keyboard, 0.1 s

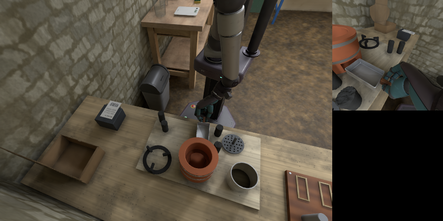R 129 733 452, -1 89 -46, -100 2 7, 5, tips 17 38 124, 23 60 124, 2 57 121, -10 40 66, -21 39 60. Camera 1600, -8 81 58, 100 10 0

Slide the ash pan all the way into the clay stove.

> a1 s2 x5
